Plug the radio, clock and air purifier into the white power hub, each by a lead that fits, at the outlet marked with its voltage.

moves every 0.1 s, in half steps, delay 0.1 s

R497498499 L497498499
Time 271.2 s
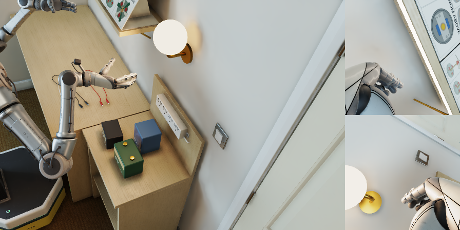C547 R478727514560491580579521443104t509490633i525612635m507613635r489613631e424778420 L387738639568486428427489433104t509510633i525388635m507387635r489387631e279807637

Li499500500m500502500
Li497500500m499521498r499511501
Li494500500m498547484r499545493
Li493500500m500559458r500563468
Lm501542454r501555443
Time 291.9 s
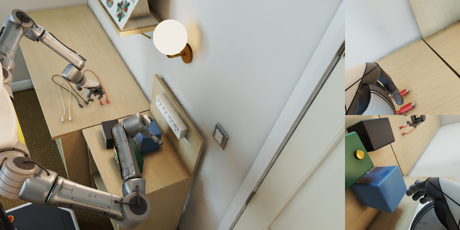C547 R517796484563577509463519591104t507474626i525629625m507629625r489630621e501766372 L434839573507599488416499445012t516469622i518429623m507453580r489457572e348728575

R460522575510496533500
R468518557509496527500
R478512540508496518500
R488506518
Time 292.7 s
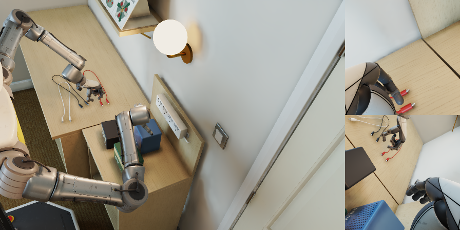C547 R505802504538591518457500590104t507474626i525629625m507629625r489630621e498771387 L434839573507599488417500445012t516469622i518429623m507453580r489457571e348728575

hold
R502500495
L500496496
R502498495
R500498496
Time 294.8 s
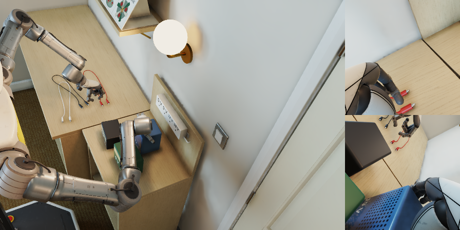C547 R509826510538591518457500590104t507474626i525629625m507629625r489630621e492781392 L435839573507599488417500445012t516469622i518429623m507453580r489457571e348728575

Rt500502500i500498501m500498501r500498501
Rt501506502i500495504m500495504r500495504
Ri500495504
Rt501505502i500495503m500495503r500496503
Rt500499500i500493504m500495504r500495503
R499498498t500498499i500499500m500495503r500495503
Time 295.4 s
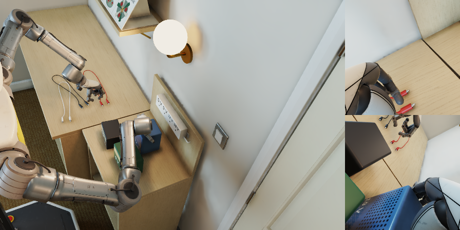C547 R509826510538591518457500590104t508479627i525624628m507624629r489625624e492781392 L435839573507599488417500445012t516469622i518429623m507453580r489457571e348728575

Rm500495503r500495503
Ri500501499m500494503r500496503
Rm500495503r500496503
Ri500501500m500495503r500495503
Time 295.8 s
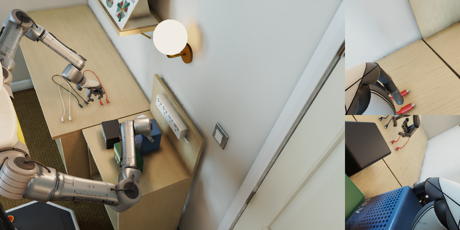C547 R509826510538591518457500590104t507478626i525623628m507618632r489619628e492781392 L434839573507599488417500445012t516469622i518429623m507453580r489457571e348728575

Rm500495502r500494502
Rm500495501r500494501
Rm500495500r500495501
Rt500505502i500496502m500499500r500500501
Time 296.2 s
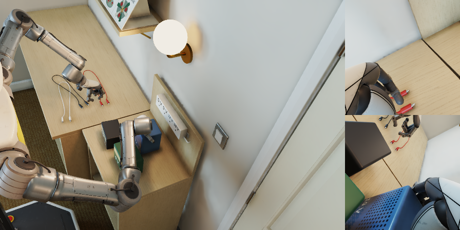C547 R509826510538591518457500590104t507478626i525624628m506611635r489611631e492781392 L435839573507599488417500445012t516469622i518429623m507453580r489457571e348728575

Rt500518506i500489504m500495501
Rt500531507i499482505m500491501r500497501
Rt499532505i499481505m500487501
Rt498528504m500485501r500495501
Rt497525503m500483501r500494501
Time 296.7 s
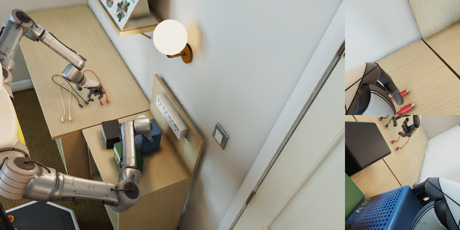C547 R509825509538591517457501590104t509489631i525618630m507612636r489612632e492781392 L435839572507599488417500445012t516469622i518429623m507453580r489457571e348728575

Rt497524503
Rt497524503
R497498499t496524502r500493501
R498490501502500499500t496524502
R496482506t496523502
R492478523502508499500t495522502
R488478540502516499500t495522502i500484504
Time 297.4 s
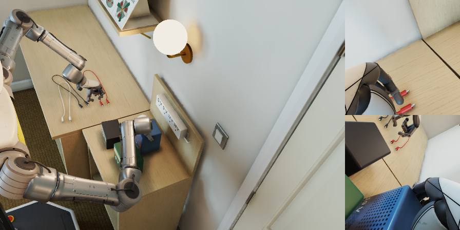C547 R509825510538591517457501590104t509490631i525618630m507612636r489612631e492780393 L435839573507599488417499445012t516469622i518429623m507453580r489457571e348728575

R484478550502520499500t495522502
R484480555502522499500t494522502r500492502
R484484559504522498500t494521502
R485488558503522497500t494521502m498482501
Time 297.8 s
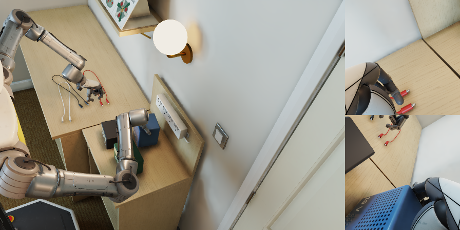C547 R507823519539591512468501595104t509490631i525617630m508612636r489612631e488782404 L435839573507599488417500445012t516469622i518429623m507453580r489457571e348728575

R485488558501522497500t494521502
R484488559501524497500t494521502
R484488559503524497500t493521502
R486488554503522497500t493521502
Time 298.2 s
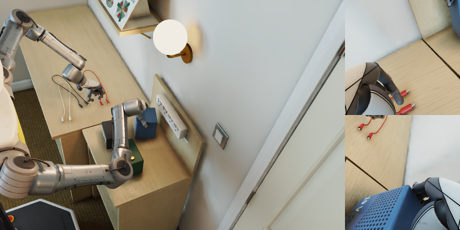C547 R505823533541591504487501599104t509490631i525616630m507612636r490612632e480782419 L435839573507599488417499445012t516469622i518429623m507453580r489457571e348728575

R490492537504514498500t493521502
R493498518502508499500t493521502
R496504506t492520502r500491502
R496504502t492520501
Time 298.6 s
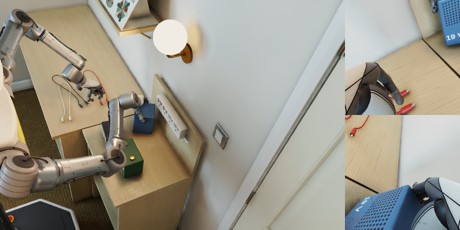C547 R503824541541591500499501600104t509490631i525616630m507612636r490612632e474781429 L435839573507599488417499445012t516469622i518429623m507453580r489457571e348728575

Rt492520501
Rt492520501i500487504
Rt491520501
Rt491519501
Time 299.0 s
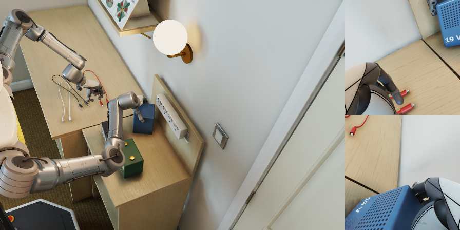C547 R502825542542591500499501600104t509490630i526616630m507611636r490611632e473781430 L434839573507599488417500445012t516469622i518429623m507453580r489457571e348728575

R500502496t493515502i500490503m499487501r500494501
Rt498505501i500497501m500496500r500498500
Rt500501500i500501500m500501500r500501500
Rt500500499i500501500r500501500
Ri500500499m500501500r500501500
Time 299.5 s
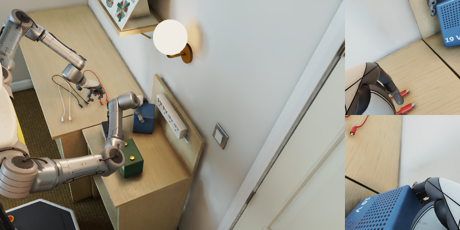C547 R502825542542591500499501600104t509488629i526619629m507613636r489613632e473782430 L434839573507599488417500445012t516469622i518429623m507453580r489457571e348728575

Rt500499500m500501499r500501499
Rt500497500i500502498m500503498r500503498
Rt499490499i500510494m500508494r500508495
Rt498486497i499515491m499511493r500509494
Rt498487495i499512493m499511492r499512492
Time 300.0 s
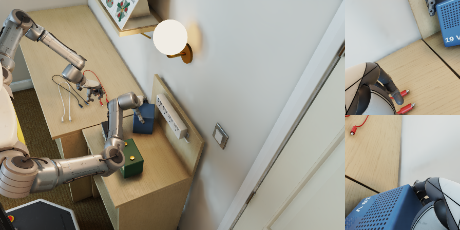C547 R503826542542591500499501600104t508481628i526624625m507619632r489618628e473782430 L435839573507599488417500445012t516469622i518429623m507453580r489457571e349728575

Rt499488494i499505498m499508495
R499498498t499489493i500499501r499506496
Rt500496497i500497502m500502499
Rt500502501i500497502
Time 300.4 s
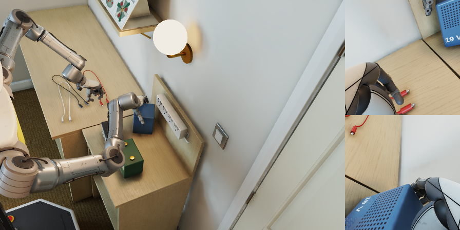C547 R503826542542591500499501600104t506468622i525632621m506628625r488629621e473782430 L435839573507599488417500445012t516469622i518429623m507453580r489457571e349728575

Rt501506504i500498503
Rt501506503i500498502
hold
hold
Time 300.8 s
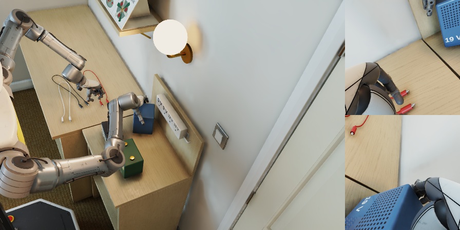C547 R503826542542591500499500600104t507474626i525629624m506629625r488629621e473782430 L435839573507599488417500445012t516469622i518429623m507453580r489457571e348728575

R499494498t500499500
R498474496
R498452496
R499440498
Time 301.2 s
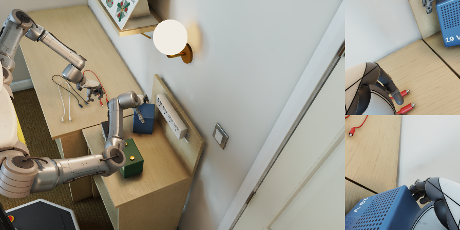C547 R503822542542591500499500600104t507474626i525628624m506629625r488629621e473781430 L435839573507599488417500445012t516469622i518429623m507453580r489457571e348728575

R499438498
R498444496
R498452496
R499470498
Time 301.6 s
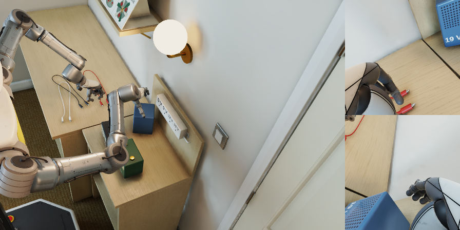C547 R503810542542591500499500600104t507473626i525628624m506629625r488629621e476777430 L435839573507599488417500445012t516469622i518429623m507453580r489457571e348728575

R499488498
hold
hold
L510514509499502498500
L519530520501504497500
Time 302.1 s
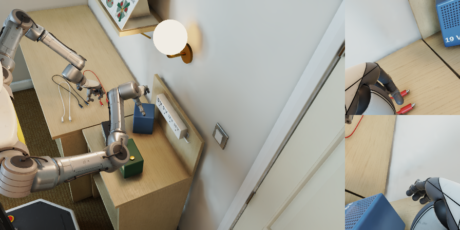C547 R503808542542591500499500600104t507473626i525628624m506629625r488629621e477775430 L435839573507599488417500445012t516469622i518429623m507453580r489457571e348728575

L524538527
L524540527500502500500
L518536516500502500500
L508528508
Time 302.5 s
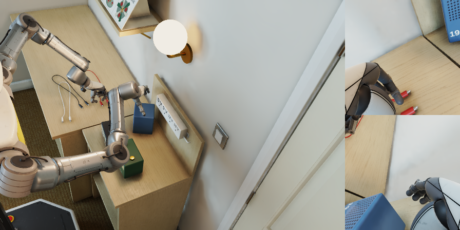C547 R503808542542591500499500600104t507473626i525628624m506629625r488629621e477775430 L440847578508599488415500447012t516469622i518429623m507453580r489457571e356733576

L501524502
L499522498
L498514496
hold
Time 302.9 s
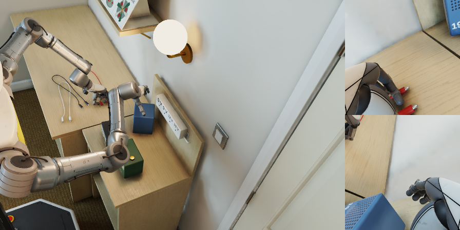C547 R503808542542591500499500600104t507473626i525628624m506629625r488629621e477775430 L441852580508599488415501447012t516469622i518430623m507453580r489457571e358737576

hold
Lt500498500i499500501
Lt501495500i500503501
hold
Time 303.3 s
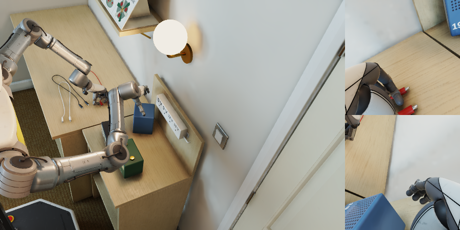C547 R503808542542591500499500600104t507473626i525628624m506629625r488629621e477775431 L441853580509599489415502447011t516469622i518431623m507453580r489457571e358738576

Lt501495500i500503501
Lt501495500i500503501
Lt501495500i500503501
Lt501495500i500503501
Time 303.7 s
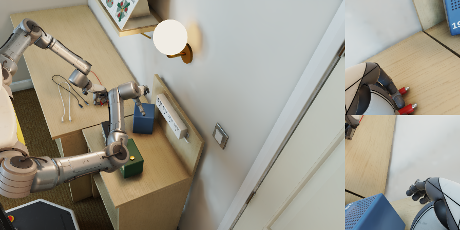C547 R503808542542591500499500600104t507473626i525628624m506629625r488629621e477775431 L441853580509599489415502447002t517463622i519436623m507453580r489457571e358739575

Lt500496499i500503499
Lt501488495i502512494m500500497r500499497
Lt502480491i504519489r500500497
Lt502478490i504520488m500500496r500500497
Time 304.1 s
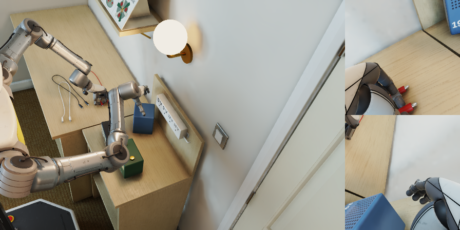C547 R503808542542591500499500600104t507473626i525628624m506629625r488629621e477775430 L441853580508599488415501447000t518461622i519437623m507453580r489457571e358738576

Lt502478491m500500497r500500497
Lt502479491m500500497r500500497
Lt502479491m500500497r500500497
Lt502479491m500500497r500499497
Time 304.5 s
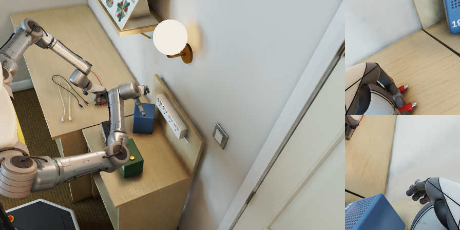C547 R503808542542591500499500600104t507473626i525628624m506629625r488629621e477775430 L441854580508599488415500447000t518459621i520438622m507453575r489456566e358738576

Lt502479491m500500497r500499497
Rt502514506i501505498m500502500 Lt502479491m500500497r500499497
Rt506547512i502514492m500508499r499505498 Lt502479492m500500497
Rt513585505i503520487m499525494r497511496 Lt502479492m500499497r500499498
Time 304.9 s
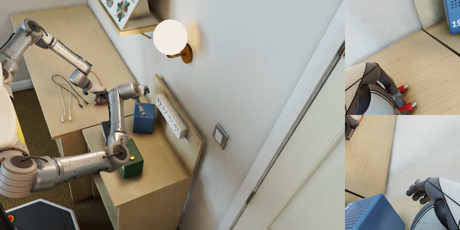C547 R503808542542591500499500600104t507476627i525629624m506629625r488629621e477775430 L441854580508599488415500447000t518459621i520438622m507453571r489455562e358738575

Rt519607479i503516488m499531488r494521489 Lt502479491
Rt517587465i502511490m498526486r494519488 Lt502479491r500498499
Rt511551469i501507492r496513491 Lt502480491
Rt503513490i500504495m499502498 Lt502480491
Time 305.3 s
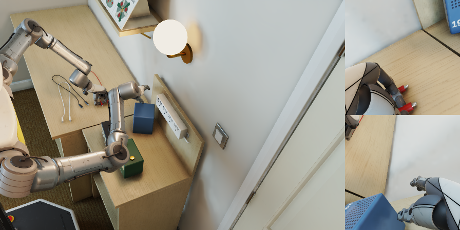C547 R503808542542591500499500600056t525583620i528650610m505661614r483649611e477775430 L441854580508599488415500447000t518459621i520438622m507452568r489454560e358738576

Rt500500499i496491510m500493507 Lt502480491
Rt498487501i490459529m499449525r500479515 Lt502480492
Rt496472491i490423532m500400505r504423518 Lt502480492
Rt495457480i494417518m502398469r507394482 Lt502480492
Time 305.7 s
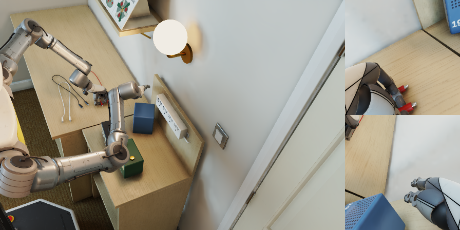C547 R503808542542591500499500600035t528595609i524642618m504651623r481650611e477775430 L441854580508599488415500447000t518459621i520438622m507452568r489453560e358738575

Rt495456478i500436503m503436450r507416452 Lt502480491
Rt496461473i503455498r504464451 Lt502480491
Rt497465470i505465496 Lt502480491
Rt497466469i504468495r501499493 Lt502480492
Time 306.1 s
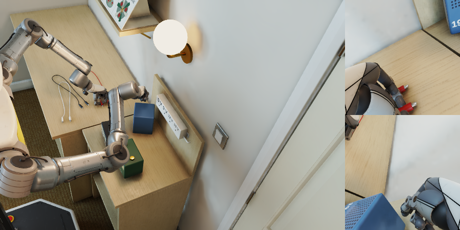C547 R503808542542591500499500600000t525580618i513588639m506548588r489543581e477775430 L441854580508599488415500447000t518459621i520438622m507452568r489453560e359738576

R500498496503500501500t497466469i504471495m500499497r500500495 L498498496t502480492
R507496491515500505500t498469464i504475494 L498480496t502480492e509484501
R513494484530502509500t500486475i502488496m500499497 L500458494t502479491e505462502
R517494478535504511500t499494496m500499497e509544444 L502442490t502479491
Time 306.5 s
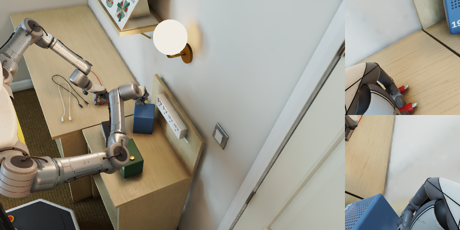C547 R503808542541591504499496600000t522551593i518558634m506547584r489543572e478777428 L441852580508599488415500447000t518459622i520439622m507452568r489453560e359737576

R516492476538504512500t500499498m500500498 L506438484498496501500t502479490
R515494479538502512500 L517440469494488500500t502479490
R516498480538502512500t500501498m500501499 L531444450489482500500t502479490
R518498481538502512500 L543446436487478501500t502480491
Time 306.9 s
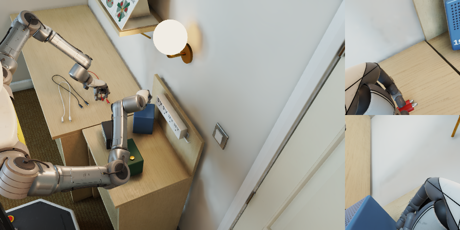C547 R506806539533590528503470595000t522546588i518556633m506547581r489543572e478787416 L443840576508599487417499444000t518459621i520438622m507452568r489453560e357728576

R517498480538502512500 L549452425485476500500t502480491
R517498480538502512500t500501499 L553460419484474498500t502480491
R517498480538504512500i500499500 L554466417484472498500t502479491e555510496
R516498480538504512500 L555472418484470498500t502479491
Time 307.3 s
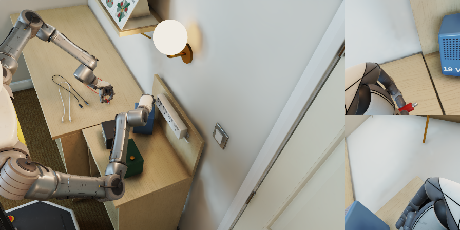C547 R510806536526584548508449586000t522546588i518556633m506547580r489543572e474797407 L452831564512597479427494432000t518459621i520439622m507452568r489453560e362727575

R514500481540502512500 L554474417483470496500t502479491
R516502482538502512500 L551476420483472496500t502480490
R515506483536504513500 L547478426486474497500t502480490
R508518488525502509500 L538482441488480498500t502480490
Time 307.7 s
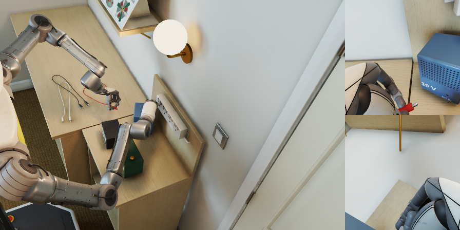C547 R513805533519568571516427566000t522547587i518555633m506547580r489543572e468805401 L465824544521593469446485417000t518459622i520438622m507452568r489453560e374731574

R503530492512500503500 L526486459493486499500t502480491
R500522496504500500500 L512492477t502480491
Lt502480491
L499498498500500500500t503480491
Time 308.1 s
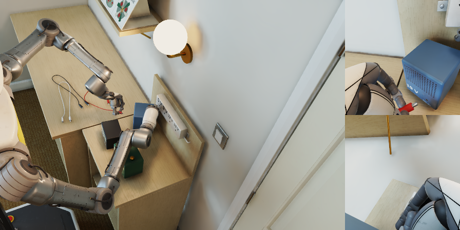C547 R515809532517560578519420557000t522547587i518555633m506547580r489543572e465808400 L472822535525591466455480413000t518459621i520438622m507452568r489453560e382734572

L499498498t503480491
Lt503480491
R499500498 L501498497498498501500t503480491
R496510500489500505500 L510504498494488507500t503480491
